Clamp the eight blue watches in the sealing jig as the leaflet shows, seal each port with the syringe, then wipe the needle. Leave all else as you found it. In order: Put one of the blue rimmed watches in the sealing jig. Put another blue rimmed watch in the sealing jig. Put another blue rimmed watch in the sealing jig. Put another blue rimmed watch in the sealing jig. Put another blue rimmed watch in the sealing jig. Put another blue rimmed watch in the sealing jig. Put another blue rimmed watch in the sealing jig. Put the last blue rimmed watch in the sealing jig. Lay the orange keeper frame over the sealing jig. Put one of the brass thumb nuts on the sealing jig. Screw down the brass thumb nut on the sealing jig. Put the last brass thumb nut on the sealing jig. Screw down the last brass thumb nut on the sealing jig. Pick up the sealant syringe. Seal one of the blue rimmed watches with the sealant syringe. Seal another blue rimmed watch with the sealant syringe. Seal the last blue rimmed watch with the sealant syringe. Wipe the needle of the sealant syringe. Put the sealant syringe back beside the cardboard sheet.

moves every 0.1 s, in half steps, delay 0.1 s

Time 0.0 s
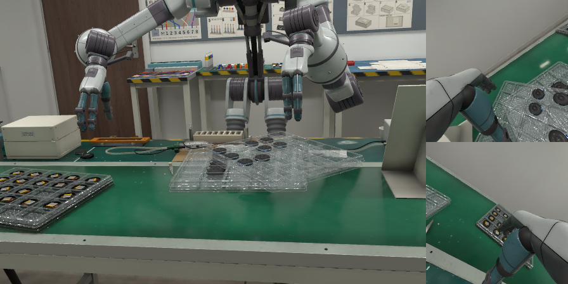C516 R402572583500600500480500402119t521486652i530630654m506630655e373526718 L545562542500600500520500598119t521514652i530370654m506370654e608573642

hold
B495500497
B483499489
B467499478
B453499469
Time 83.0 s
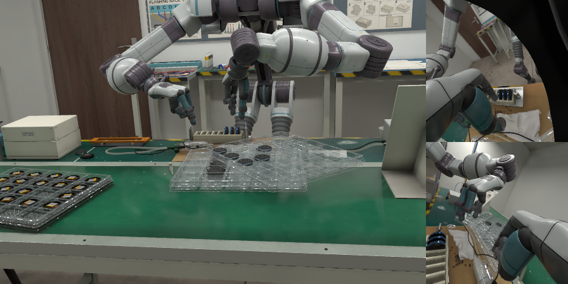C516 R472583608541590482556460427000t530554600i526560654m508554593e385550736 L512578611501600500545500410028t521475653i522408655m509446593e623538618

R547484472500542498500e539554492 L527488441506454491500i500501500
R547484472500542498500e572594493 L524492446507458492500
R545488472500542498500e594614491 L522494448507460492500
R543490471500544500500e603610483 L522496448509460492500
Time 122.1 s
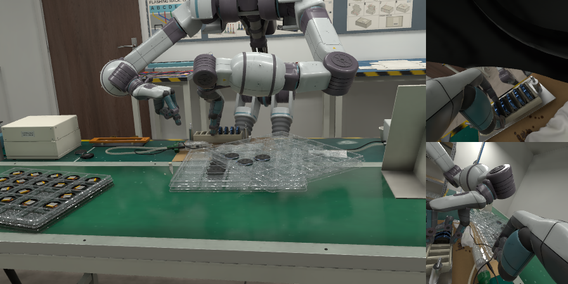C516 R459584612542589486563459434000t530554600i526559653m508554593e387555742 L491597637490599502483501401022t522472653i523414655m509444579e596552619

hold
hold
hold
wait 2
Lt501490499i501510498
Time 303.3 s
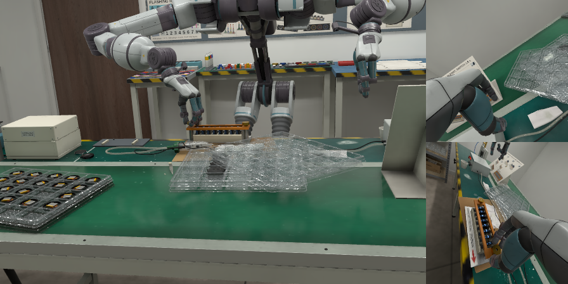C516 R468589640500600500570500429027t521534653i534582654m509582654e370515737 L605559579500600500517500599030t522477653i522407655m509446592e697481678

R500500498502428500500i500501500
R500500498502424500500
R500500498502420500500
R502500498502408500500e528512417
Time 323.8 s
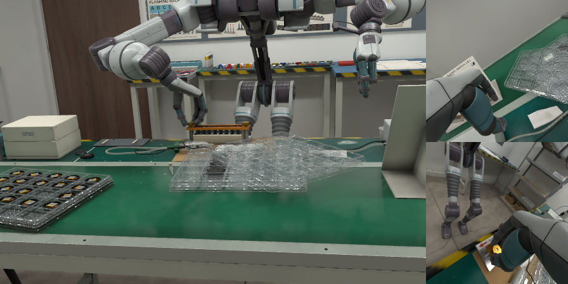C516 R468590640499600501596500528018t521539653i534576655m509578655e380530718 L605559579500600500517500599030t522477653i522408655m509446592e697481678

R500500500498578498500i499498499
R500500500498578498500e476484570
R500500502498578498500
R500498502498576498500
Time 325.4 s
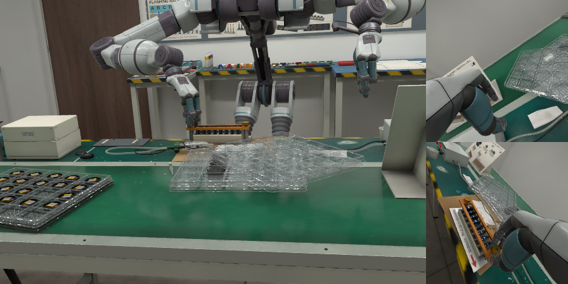C516 R468590640500600500547500412021t521537653i534578654m509579655e374530743 L605559579500600500517500599030t522477653i522408655m509446592e697481678

R500500498500424498500m500504500
R500500498502424498500t500498500i500503500
R500500498502420500500
R500500500502418500500
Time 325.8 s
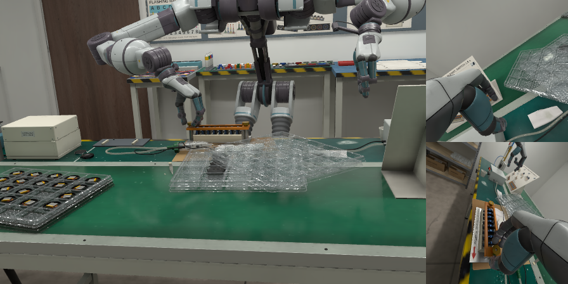C516 R468590640500600499586500448031t521532653i534583654m509584655e373526738 L605559579500600500517500599030t522477653i522407655m509446592e697481678

R502498500502412500500
R502498498502402500500e530510406
R502500498502398502500t500504500i500497500m500496500
R502500498502402502500t500506500i500496500m500495500
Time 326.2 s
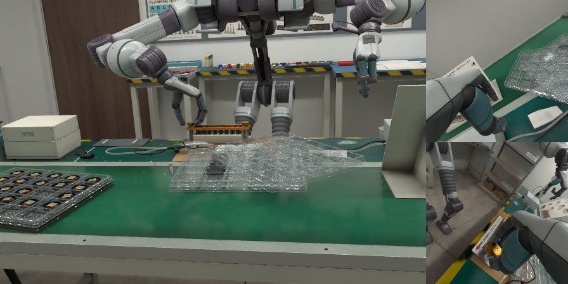C516 R468590640500600499600500509031t521532653i534584654m509584655e377528724 L605559579500600500517500599030t522477653i522408655m509446592e697481678

R502500498504426501500i500496500m500495500
R502500500504460501500t500505500i500495500m500495500
R500498500502484502500t500504500i500495500
R500500502t500500499i500501500m500499499
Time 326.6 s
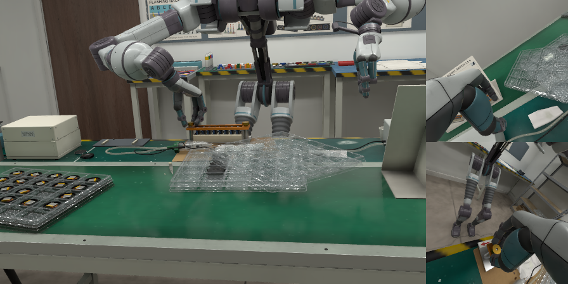C516 R468590639501600500582499557021t521538653i534579655m509578655e383530709 L606560579500600500517500599030t522477653i522407655m509446592e697481678

Rt500503499i500500499m499498499
Rt501504498
Rt501505499i500498500m500497499
R500500500500514500500e492492510
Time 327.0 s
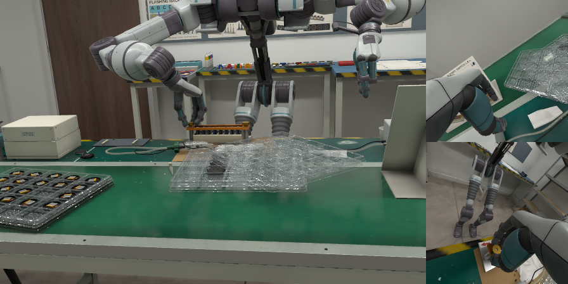C516 R468590639500600500581499559019t521538653i534578654m509577655e384530708 L605559579500600500517500599030t522477653i522408655m509446592e697481678

R500500500500540500500
R498498502500560500500t500505499
R498498502500572500500i499498499m500497499
R498498502500576500500e469488576
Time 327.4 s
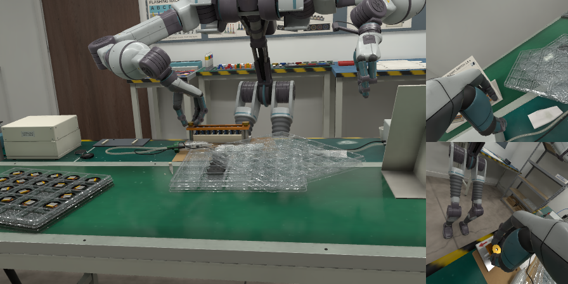C516 R468590639500600501595500532017t521539653i534577654m509577654e381529714 L605560579500600500517500599030t522477653i522407655m509446592e697481678

R500500502498578498500
R500498500498578498500
R500498500498578498500
R500498500498576498500
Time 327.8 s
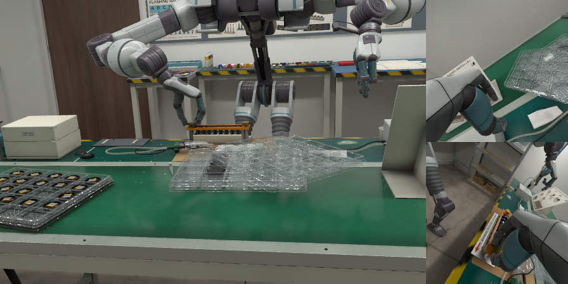C516 R468590640499600501597501477017t521539653i533577654m509577654e375527728 L605559579500600500517500599030t522477653i522408655m509446592e697481678

R500498500498576498500t501504499
R502498500498574498500
R502500502496574499500e503528546
R500498500496572499500
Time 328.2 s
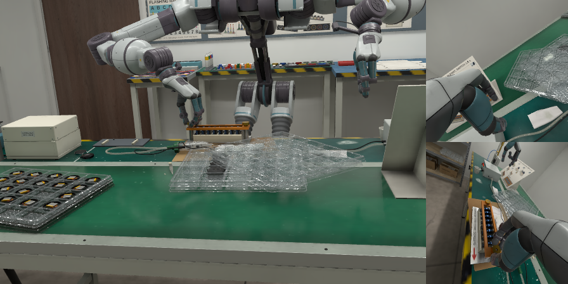C516 R468590640500600501572501431017t521539653i533577654m509576654e373526739 L605559579500600500517500599030t522477653i522408655m509446592e697481678

R500498500498570500500
R502498500498560500500t501503500m500499500
R502498498498540500500t500501500i500499500m500499500
Rt500499500i500501500m500501500
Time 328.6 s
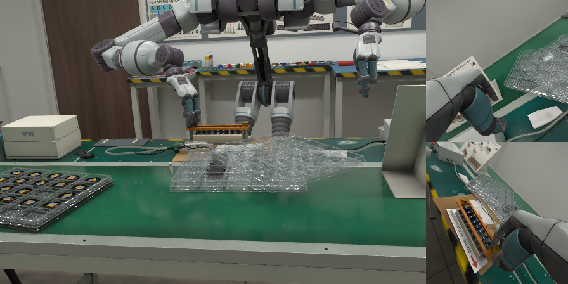C516 R468590640501600501534500406017t521539653i533577654m509576654e375534744 L605559579500600500517500599030t522477653i522407655m509446592e697481678

R500500500498492502500
R500500500498470502500i500502500m500502500
R500500500500446500500t500499500m500502500
R500500500500430500500t500496500i500504500m500505500
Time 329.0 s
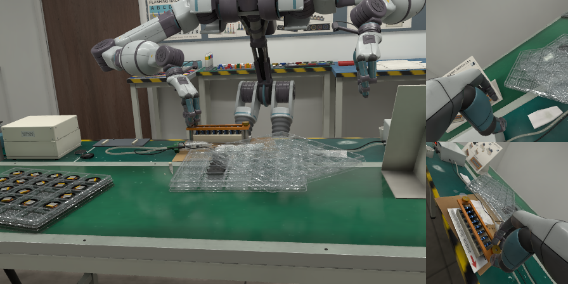C516 R468590640500600500544500410020t521537653i533579654m509577654e375534744 L605559579500600500517500599030t522477653i522407655m509446592e697481678

R498500498500424500500t500495500i500503500
R500500498500424498500t500497500i500502500
R500500498502424498500i500501500m500503500
R500500498502418500500t501500500
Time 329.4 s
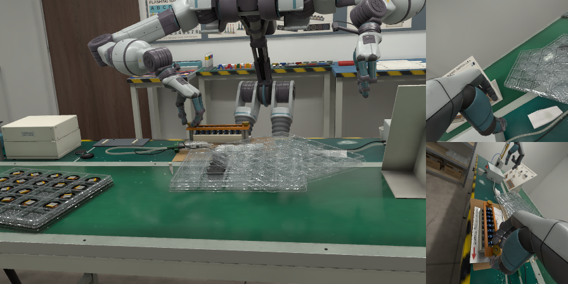C516 R468590640500600499584500445028t521533653i533582654m509582654e373528740 L605559579500600500517500599030t522477653i522408655m509446592e697481678

R500498498502414500500i500501500
R502500498502406500500t501499500e525510415
R502500498502400500500t500501500m500499500
R502498498502400502500t500504500i500497500m500496500
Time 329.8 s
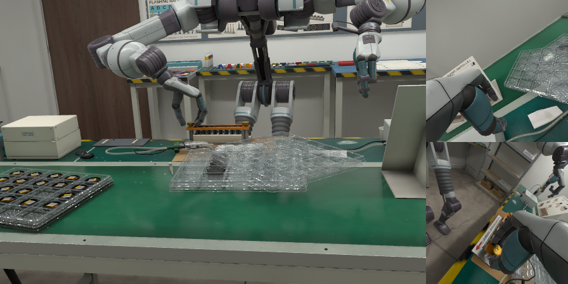C516 R468590640500600499600500505030t521533653i533583654m509584654e376529728 L605559579500600500517500599030t522477653i522408655m509446592e697481678

R502500500502406502500m500495500e539506402
R502500498502434502500t500504500i500497500m500495500
R502498498502468502500t500503500i500496500m500495500
R500500502503490504500t500503500
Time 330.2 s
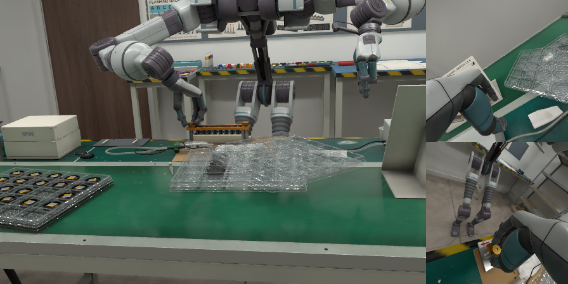C516 R468590639501600499582499557022t522537653i533580654m509579654e383530710 L606560579500600500517500599030t522477653i522408655m509446592e697481678

Rt500503500i500496500m500501500
R498500500t500501499i500501500m500499499
Rt501505499i500500499m500497499
Rt501503499
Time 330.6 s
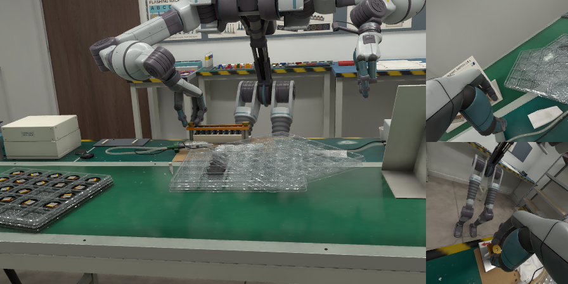C516 R468590639500600500581500559019t521538653i534578654m509578655e384530708 L605559579500600500517500599030t522477653i522408655m509446592e697481678

Rt500502500
R500500500500510500500i500500501
R500500500500534500500
R498500500500556500500t501503499i500499500
R498500502500570498500t501505499i500498499m499496499e470492570
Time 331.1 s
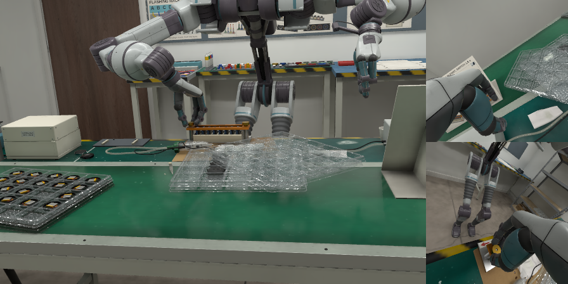C516 R468590639499600500586500550019t521538653i534578655m510577655e383531711 L606560579500600500517500599030t522477653i522407655m509446592e697481678

R498500502500576498500i500497499
R498500502498578498500t501505499
R500500502498578498500t501504499
R500498502498576498500i499498500
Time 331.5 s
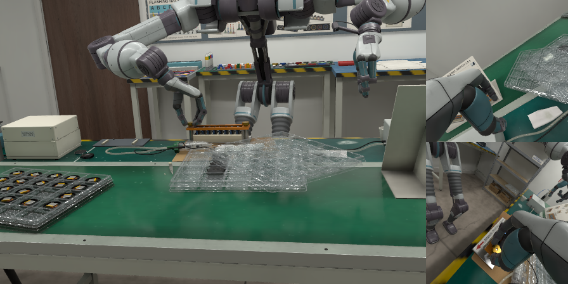C516 R468590640499600501600501501016t521540653i534577654m509576654e377529725 L605559579500600500517500599030t522477653i522407655m509446592e697481678

R500498502498576498500e479484566
R500498502498578498500
R502500502498578498500
R502500502498576498500
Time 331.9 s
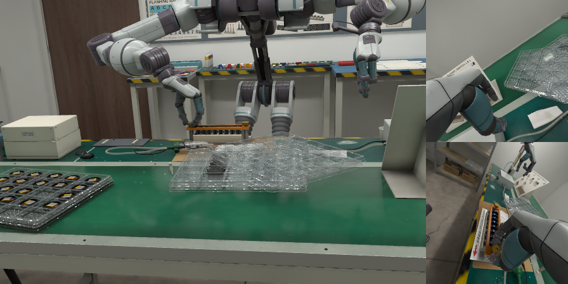C516 R468590640499600501585501448016t522540653i534578655m509576655e373527737 L605559579500600500517500599030t522477653i522407655m509446592e697481678

R502500502498572498500
R502498502498570498500
R502498500498562500500t500503499m500498499
R502498500498542500500t500501500i500499500m500499500
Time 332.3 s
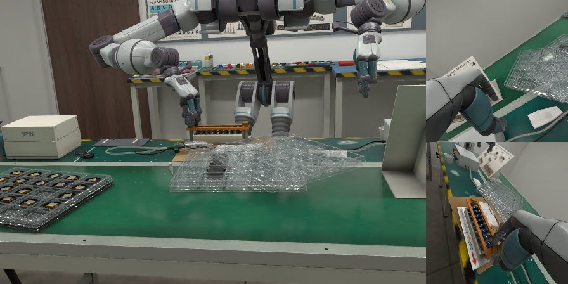C516 R468590640501600501548501412016t521539653i533577655m509575654e374530743 L605559579500600500517500599030t522477653i522407655m509446592e697481678

R502498498t500499500i500501500m500501500
R502500500498496502500
R500500500498474502500t501500500i500502500m500502500
R500500500498450500500t501499500i500502500e487464497
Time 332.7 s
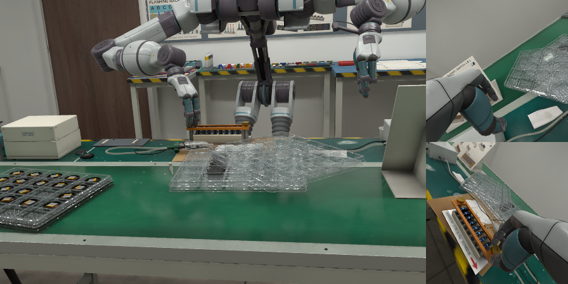C516 R469590640501600500533500406019t521537653i534578655m509576655e375534744 L605559579500600500517500599030t522477653i522408655m509446592e697481678

R500500500500434500500t501496500i500504500m500504500
R500500498500426500500t500494500i500505500m500507500
R500500498502424498500t500496500
R500500498502424498500i500502500
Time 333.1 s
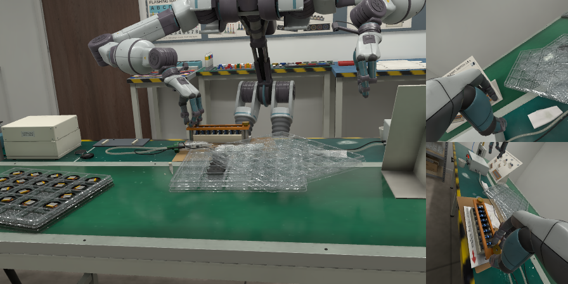C516 R468590640499600499569500427026t522534653i534582655m509581655e373527741 L605559579500600500517500599030t522477653i522408655m509446592e697481678

R500500498502422500500m500501500
R500500498502418500500
R502498498502410500500
R502500498502402500500e530512408
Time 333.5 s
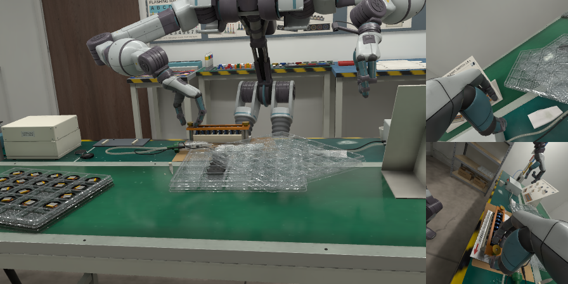C516 R468590640500600499597500475031t522532653i534584655m509584655e374526732 L605559579500600500517500599030t522477653i522408655m509446592e697481678

R502500498502400500500t500503500i500497500m500496500
R502500498502404502500t500505500i500495500m500495500
R502500500502424502500i500495500m500495500
R502498500503458504500t500504500i500495500m500495500
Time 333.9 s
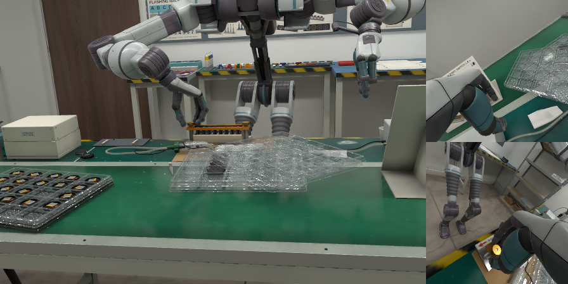C516 R468590640501600499591500543026t522535653i534581655m509581655e381529714 L605560579500600500517500599030t522477653i522407655m509446592e697481678

R500498500503484504500t500503500i500496500m500495500e509494476
Rt500504500i500497500
Rt500501499i500499499m500499499
Rt500505498i500498499m500498498
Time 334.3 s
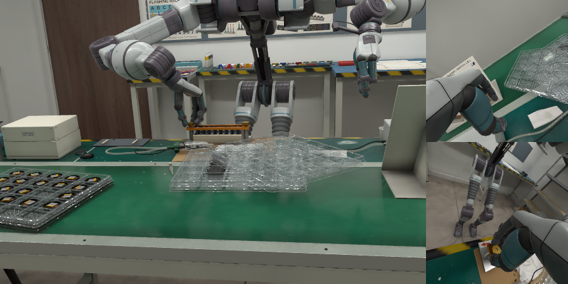C516 R468590639500600500581500559019t522538653i534577655m509577655e384529708 L605559579500600500517500599030t522477653i522408655m509446592e697481678

hold
R500500500500514500500i499497500m500497499
R500500500500540500500
R500500502500560500500t500503500i499498500m500498500
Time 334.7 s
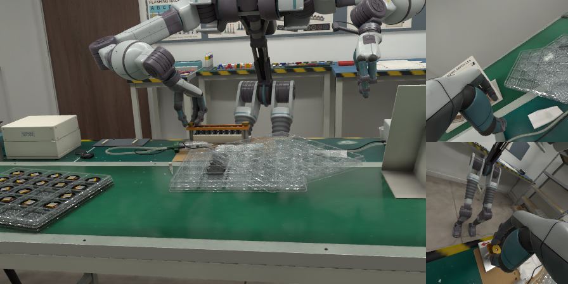C516 R468590639499600500587500549017t521539652i534576655m509576654e382529711 L605560579500600500517500599030t522477653i522408655m509446592e697481678

R500500502500572498500e470492570
R498500500500576498500t501504499
R498500500498578498500t502506499i500497499m500497499
R500500500498578498500
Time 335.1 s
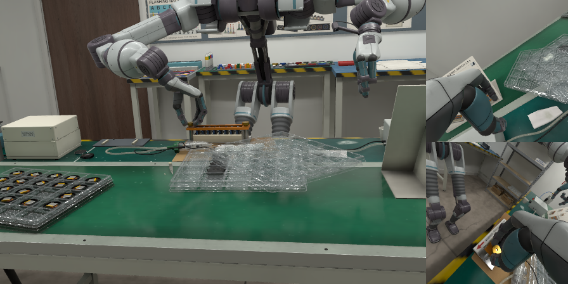C516 R468590640499600501600501505017t521539653i533576655m509576655e378528721 L605559579500600500517500599030t522477653i522408655m509446592e697481678

R500500500498578498500e477484568
R500498500498576498500
R500498500498574498500
R500500500498574498500e496510550
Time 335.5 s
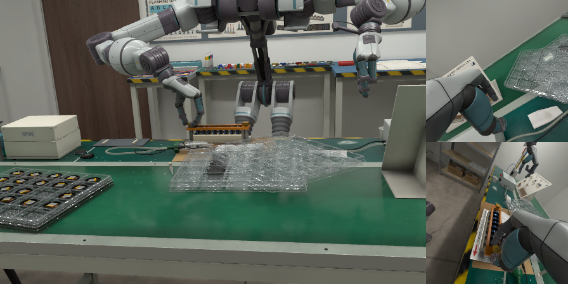C516 R468590640500600501588501452016t522539653i534576655m509575654e374525734 L605559579500600500517500599030t522477653i522408655m509446592e697481678

R500500500498574498500e505532546
R500500500498572500500
R500500498498568500500
R500498498496560501500t501503499i499498499m500499499
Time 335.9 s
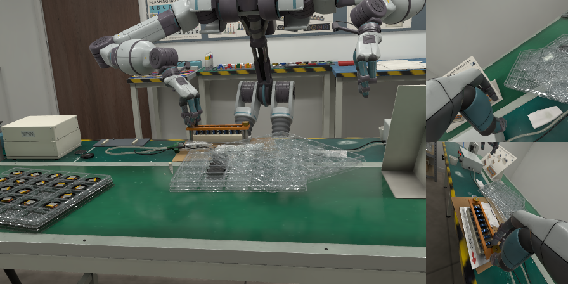C516 R468590640501600501552501415016t522539653i534576655m509575654e374530743 L605559579500600500517500599030t522477653i522408655m509446592e697481678

R500498500496540501500t500501500i500499500m500499500
Rt500500499i500501500m500501500
R500500500498492502500t500499500i500501500m500501500
R500500500500470502500i500502500m500502500
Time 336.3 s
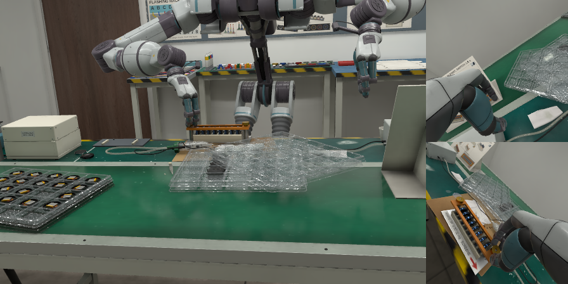C516 R468590640501600500531499405018t521537653i534577655m509575654e376535744 L605559579500600500517500599030t522477653i522408655m509446592e697481678

R500500500500446502500t500499500m500502500
R500500500500430500500t500496500i500504500m500505500
R500500498500424498500t500494500i500506500m500508500
R500500498502424498500t500496500m500508500
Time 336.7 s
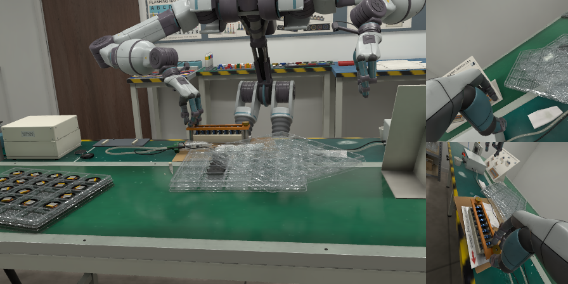C516 R468590640499600499566500425024t521535653i534580655m509579654e374530743 L605559579500600500517500599030t522477653i522408655m509446592e697481678

R500500498502422500500t500499500m500504500
R500500498502418500500
R500500498502414500500m500499500
R500500498502406500500e523510415
